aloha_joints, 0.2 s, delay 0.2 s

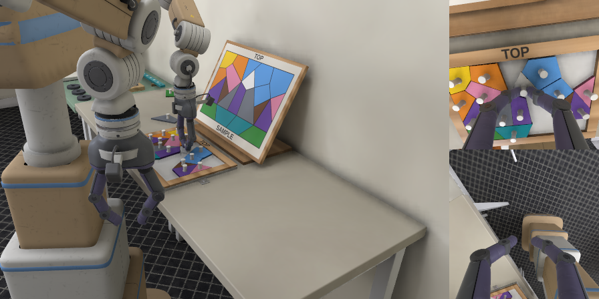R joints 96 60 -123 135 -67 -17 -20, 237 -343 155, 0 0 -100, -100 0 0, 23, tips 0 -20 146, 0 20 146. L joints 70 18 -112 91 -62 -20 -83, 315 166 30, 0 0 -100, 41 -91 0, 5, tips 0 11 146, 0 -11 147. Torso joints 645. Base. Camera 343 -848 528, 7 89 -45, 100 -7 2
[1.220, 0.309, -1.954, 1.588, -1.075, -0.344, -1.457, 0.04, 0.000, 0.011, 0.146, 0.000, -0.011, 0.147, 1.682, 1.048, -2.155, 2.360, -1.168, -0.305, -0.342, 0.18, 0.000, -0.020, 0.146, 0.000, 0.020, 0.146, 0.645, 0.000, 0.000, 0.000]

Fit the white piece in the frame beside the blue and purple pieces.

[1.215, 0.304, -1.956, 1.582, -1.072, -0.343, -1.459, 0.18, 0.000, 0.021, 0.146, 0.000, -0.021, 0.147, 1.682, 1.048, -2.155, 2.360, -1.168, -0.305, -0.342, 0.18, 0.000, -0.020, 0.146, 0.000, 0.020, 0.146, 0.645, 0.000, 0.000, 0.000]
